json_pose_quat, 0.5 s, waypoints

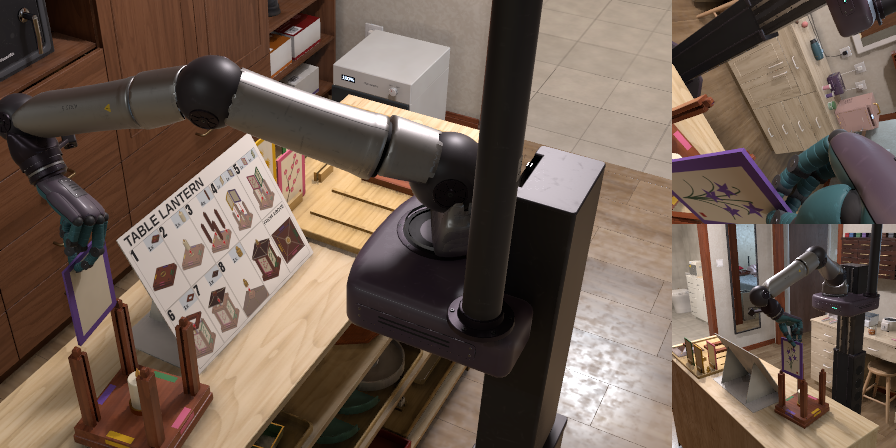R 567 251 1208, -5 41 -91, -98 -18 -3, 0, tips 14 40 125, 24 54 125, 5 53 125, -10 43 56, -22 42 51. Base. Camera -345 1071 2148, 39 -70 -60, -88 -48 0
{"arm": {"position": [0.567, 0.251, 1.208], "rotation": [0.144, -0.754, 0.623, 0.152], "gripper": 0.000, "thumb": [0.014, 0.040, 0.125], "index": [0.024, 0.054, 0.125], "middle": [0.005, 0.053, 0.125], "ring": [-0.010, 0.043, 0.056], "little": [-0.022, 0.042, 0.051]}, "base": [0.000, 0.000, 0.000]}

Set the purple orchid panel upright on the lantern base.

{"arm": {"position": [0.567, 0.251, 1.194], "rotation": [0.145, -0.753, 0.625, 0.150], "thumb": [0.015, 0.057, 0.118], "index": [0.022, 0.046, 0.121], "middle": [0.005, 0.043, 0.120], "little": [-0.021, 0.041, 0.052]}}
